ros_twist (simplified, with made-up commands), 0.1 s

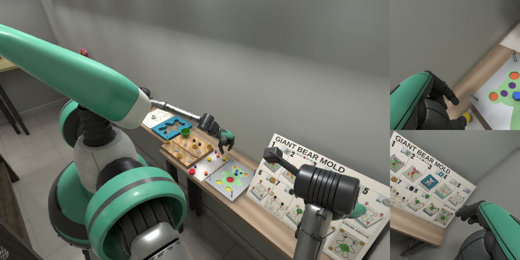R 338 -400 369, 0 0 -100, 100 0 0, 96, tips 15 -12 123, 21 106 124, 4 106 125, -13 107 122, -28 104 102. L 527 106 92, 0 0 -100, -100 5 0, 11, tips 15 -29 124, 15 -66 125, 7 -43 73, -10 -41 63, -22 -39 59. Base. Camera -12 -479 810, 42 68 -60, 83 -55 -3

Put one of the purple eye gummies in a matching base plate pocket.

right_twist: {linear: {x: 0.000, y: 0.000, z: 0.000}, angular: {x: 0.00, y: 0.00, z: 0.00}}
right_gripper: {position: 0.096}
right_thumb: {thumb_x: 0.000, thumb_y: 0.000, thumb_z: 0.000}
right_index: {index_x: 0.000, index_y: 0.000, index_z: 0.000}
right_middle: {middle_x: 0.000, middle_y: 0.000, middle_z: 0.000}
right_ring: {ring_x: 0.000, ring_y: 0.000, ring_z: 0.000}
right_little: {little_x: 0.000, little_y: 0.000, little_z: 0.000}
left_twist: {linear: {x: 0.022, y: 0.186, z: -0.052}, angular: {x: 0.03, y: 0.00, z: 0.07}}
left_gripper: {position: 0.011}
left_thumb: {thumb_x: 0.000, thumb_y: 0.000, thumb_z: 0.000}
left_index: {index_x: 0.000, index_y: 0.000, index_z: 0.000}
left_middle: {middle_x: 0.000, middle_y: 0.000, middle_z: 0.000}
left_ring: {ring_x: 0.000, ring_y: 0.001, ring_z: 0.016}
left_little: {little_x: 0.000, little_y: 0.000, little_z: 0.000}
cmd_vel: {linear: {x: 0.000, y: 0.000}, angular: {z: 0.00}}
